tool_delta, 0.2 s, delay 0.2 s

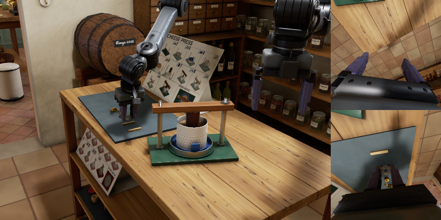R -131 518 1126, -12 96 26, -87 3 -49, 29. L 259 289 693, 0 100 0, 99 0 -14, 94. Base. Camera 1399, 1 40 92, 100 -1 0

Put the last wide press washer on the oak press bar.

R524492407492507467488 L500500500 B500500500
